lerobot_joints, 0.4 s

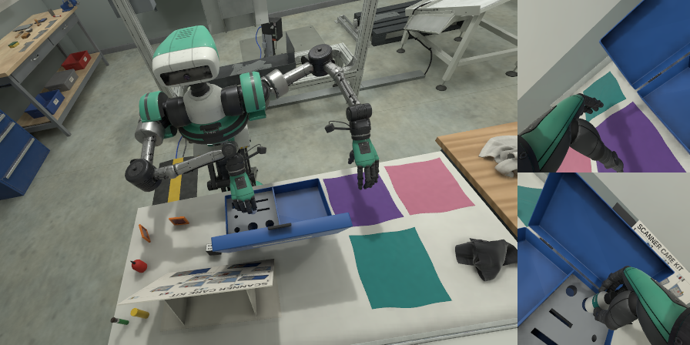R joints 88 8 -81 103 -132 96 -98, 433 120 1028, 1 -1 -100, 99 12 1, 27, tips 15 26 124, 21 68 125, 4 69 125, -12 63 122, -27 64 109. L joints 62 113 -60 109 101 -48 -1, 401 518 1048, 0 0 -100, -100 0 0, 96, tips 15 12 123, 21 -106 124, 4 -106 125, -13 -107 122, -28 -104 102. Torso joints 282. Base. Camera 894 200 1781, -62 -4 -78, 12 98 -14
{"right_j1.pos": 88.1, "right_j2.pos": 7.8, "right_j3.pos": -81.1, "right_j4.pos": 103.5, "right_j5.pos": -132.5, "right_j6.pos": 96.5, "right_j7.pos": -97.7, "right_grip.pos": 29, "right_thumb_x.pos": 15.2, "right_thumb_y.pos": 26.1, "right_thumb_z.pos": 124.1, "right_index_x.pos": 21.1, "right_index_y.pos": 68.3, "right_index_z.pos": 125.3, "right_middle_x.pos": 3.9, "right_middle_y.pos": 68.8, "right_middle_z.pos": 125.0, "right_ring_x.pos": -12.3, "right_ring_y.pos": 62.6, "right_ring_z.pos": 121.7, "right_little_x.pos": -27.2, "right_little_y.pos": 64.0, "right_little_z.pos": 109.2, "left_j1.pos": 62.2, "left_j2.pos": 112.7, "left_j3.pos": -60.0, "left_j4.pos": 109.3, "left_j5.pos": 101.4, "left_j6.pos": -48.2, "left_j7.pos": -0.6, "left_grip.pos": 100, "left_thumb_x.pos": 15.1, "left_thumb_y.pos": 12.0, "left_thumb_z.pos": 123.1, "left_index_x.pos": 21.1, "left_index_y.pos": -105.7, "left_index_z.pos": 124.2, "left_middle_x.pos": 4.0, "left_middle_y.pos": -106.2, "left_middle_z.pos": 125.3, "left_ring_x.pos": -12.5, "left_ring_y.pos": -106.9, "left_ring_z.pos": 121.5, "left_little_x.pos": -28.1, "left_little_y.pos": -104.4, "left_little_z.pos": 102.2, "t1.pos": 281.6, "forward.pos": 0.0, "left.pos": 0.0, "turn_left.pos": 0.0}

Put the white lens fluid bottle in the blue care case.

{"right_j1.pos": 88.0, "right_j2.pos": -0.2, "right_j3.pos": -84.4, "right_j4.pos": 91.4, "right_j5.pos": -134.5, "right_j6.pos": 91.8, "right_j7.pos": -99.0, "right_grip.pos": 13, "right_thumb_x.pos": 15.4, "right_thumb_y.pos": 34.2, "right_thumb_z.pos": 122.2, "right_index_x.pos": 20.8, "right_index_y.pos": 63.6, "right_index_z.pos": 124.2, "right_middle_x.pos": 4.1, "right_middle_y.pos": 66.3, "right_middle_z.pos": 124.2, "right_ring_x.pos": -12.4, "right_ring_y.pos": 63.0, "right_ring_z.pos": 121.7, "right_little_x.pos": -27.1, "right_little_y.pos": 64.5, "right_little_z.pos": 109.3, "left_j1.pos": 62.2, "left_j2.pos": 112.7, "left_j3.pos": -60.1, "left_j4.pos": 109.4, "left_j5.pos": 101.3, "left_j6.pos": -48.1, "left_j7.pos": -0.6, "left_grip.pos": 100, "left_thumb_x.pos": 15.1, "left_thumb_y.pos": 12.0, "left_thumb_z.pos": 123.1, "left_index_x.pos": 21.1, "left_index_y.pos": -105.7, "left_index_z.pos": 124.2, "left_middle_x.pos": 4.0, "left_middle_y.pos": -106.2, "left_middle_z.pos": 125.3, "left_ring_x.pos": -12.5, "left_ring_y.pos": -106.9, "left_ring_z.pos": 121.5, "left_little_x.pos": -28.1, "left_little_y.pos": -104.4, "left_little_z.pos": 102.2, "t1.pos": 282.1, "forward.pos": -0.2, "left.pos": -0.2, "turn_left.pos": 0.0}
